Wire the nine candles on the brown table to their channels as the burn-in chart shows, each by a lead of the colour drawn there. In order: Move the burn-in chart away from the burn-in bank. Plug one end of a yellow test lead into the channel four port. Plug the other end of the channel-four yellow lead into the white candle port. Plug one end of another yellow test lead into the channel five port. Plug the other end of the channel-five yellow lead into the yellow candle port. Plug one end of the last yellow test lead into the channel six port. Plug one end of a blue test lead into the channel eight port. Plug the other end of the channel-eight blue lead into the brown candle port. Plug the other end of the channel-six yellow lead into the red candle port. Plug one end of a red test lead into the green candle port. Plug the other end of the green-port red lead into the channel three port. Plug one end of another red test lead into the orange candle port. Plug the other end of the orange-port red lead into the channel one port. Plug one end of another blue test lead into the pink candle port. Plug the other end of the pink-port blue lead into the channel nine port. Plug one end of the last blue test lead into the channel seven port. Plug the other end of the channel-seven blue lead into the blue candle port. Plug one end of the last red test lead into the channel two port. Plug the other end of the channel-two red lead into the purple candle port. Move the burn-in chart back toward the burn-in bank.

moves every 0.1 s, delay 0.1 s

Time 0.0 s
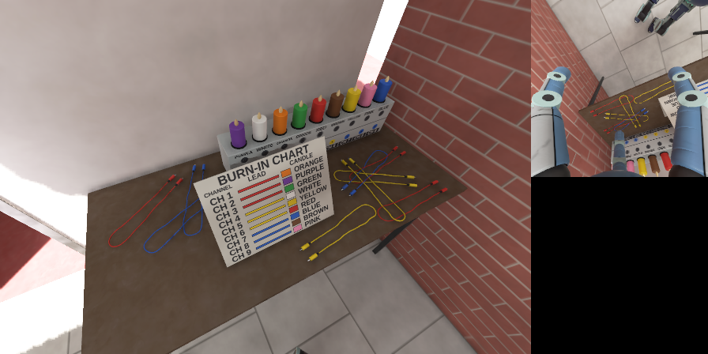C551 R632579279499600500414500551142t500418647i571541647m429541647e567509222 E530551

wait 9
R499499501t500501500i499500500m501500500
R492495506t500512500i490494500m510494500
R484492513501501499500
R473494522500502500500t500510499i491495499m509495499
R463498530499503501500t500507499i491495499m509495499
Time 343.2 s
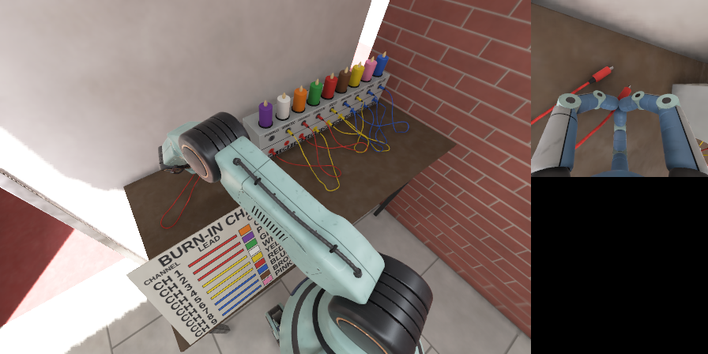C554 R442677395519580557595470511002t500490632i506504630m492506632e482572316 E472554

R500490500t500507496i494497496m509494494
Ri494497496m510493493
Rt500508495i493496495m510493492
Rt500509494i492495494m511492490
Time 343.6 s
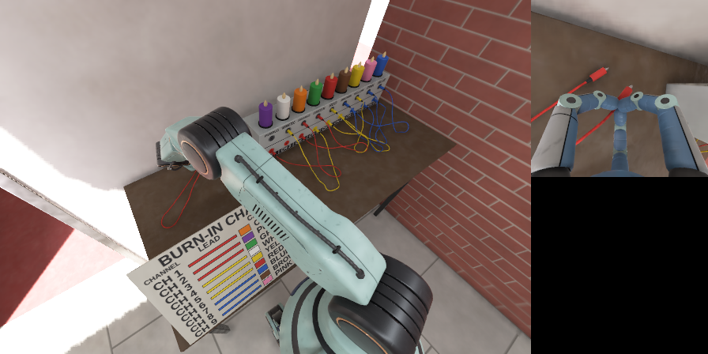C554 R442674395519580557595470511001t500490632i505503630m492506632e482569316 E472554

hold
Rt500510493i490495493m513491489
hold
Rt500511492i489494492m514490488
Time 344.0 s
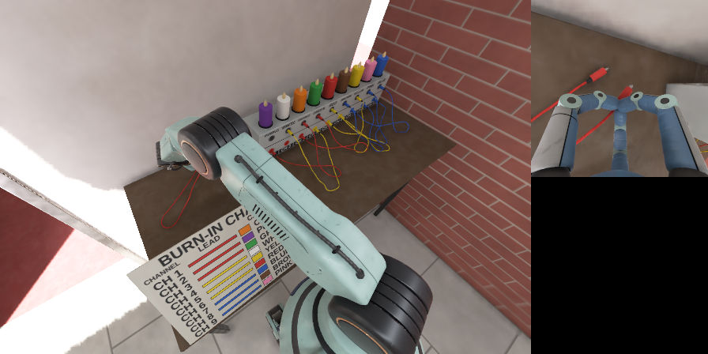C554 R442674395519580557595470511001t500491632i505503630m492506633e482569316 E472554

Rt500512492i488493491m515490487
hold
Rt500512491i487493490m516490486
hold
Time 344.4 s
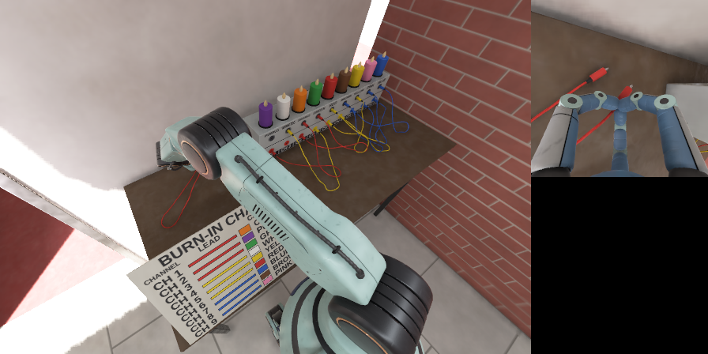C554 R442674395519580557595470511001t500491633i505503630m492506633e482569316 E472554

R500493500
R501482499501500501500
R505468497
R510456495501500501500
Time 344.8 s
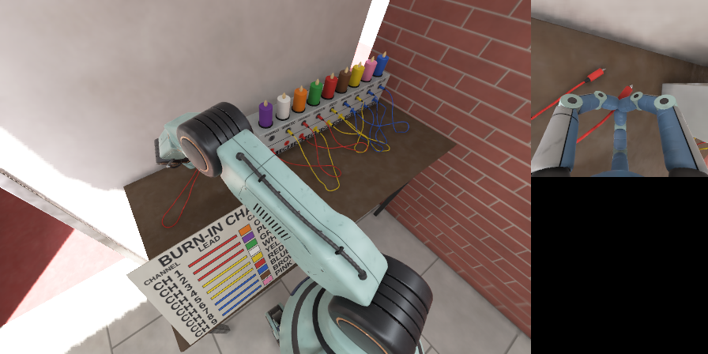C554 R443668394518579558595470511001t500491633i505503630m492506633e483566315 E472554

R516450493501501501500t500514490i486492488m517488484
R523448490501502501500t500515488i484491486m519487481
R531450488t500517487i483490484m521486479
R538453487t500518485i482489482m522486477
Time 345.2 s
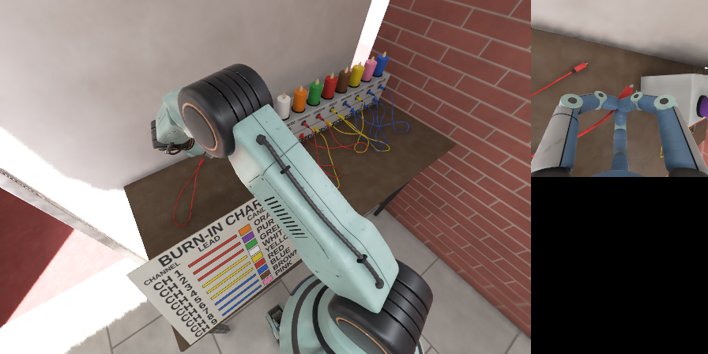C554 R451647391517579559596472509001t500491633i505503630m492506633e491547310 E472554

R544459487499499500500
R549464487498495500500
R554472488498489500500
R559479490498484500500
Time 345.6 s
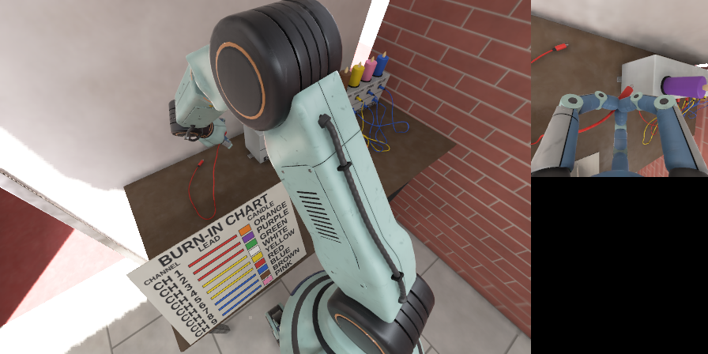C554 R470630385513579559595473515000t500491633i505503630m492507634e507527302 E472554

R561488493498480501500
R563496496497478503500
R556503499497480508500
R546508502498483514500
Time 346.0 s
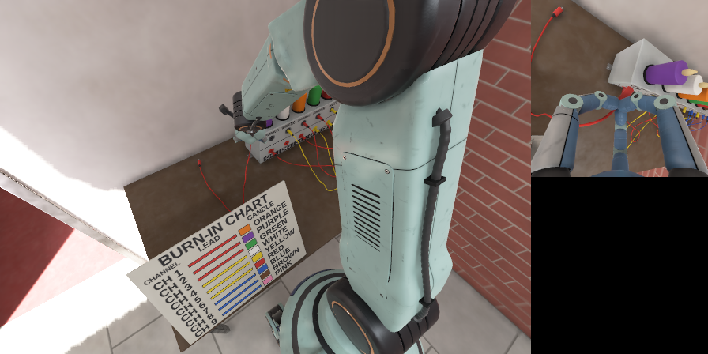C554 R495626382491581558587478544000t500491633i505503630m492507634e528514293 E472554

R544516505499483515500
R548524508501483512500t500516487i484490485m520486480
R549530512502484510500t500514489i486491488m518488483
R547536517502485510500t500513490i487492489m517488484
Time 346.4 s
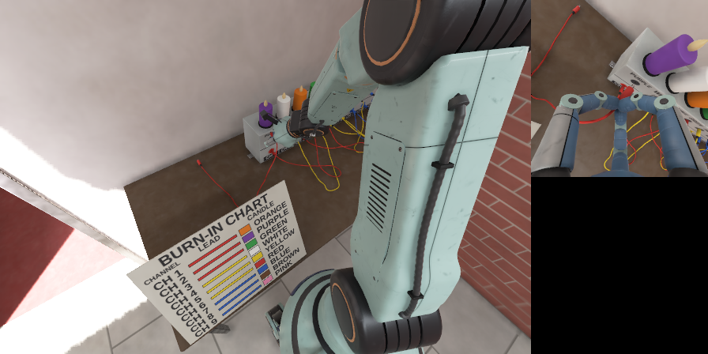C554 R515633385462576552576494565000t500491633i505503630m492506634e540514298 E472554

R541542520502488509500
R536546523502491508500t500514489i486491488m518488483
R529548526502494506500t500513490i487492489m517488484
R523549528501498504500t500514489i486491488m518488483
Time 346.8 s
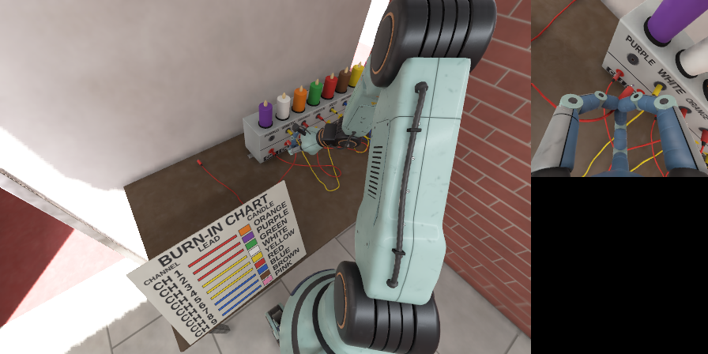C554 R531651393444569546564501577000t500491633i505503630m492506634e554530321 E472554

R515546529t500516487i484490485m520487480
R508541529501500500500t500517486i482489483m521486478
R501530525502500499500t500518485i481489482m522485477
R496519520502500499500
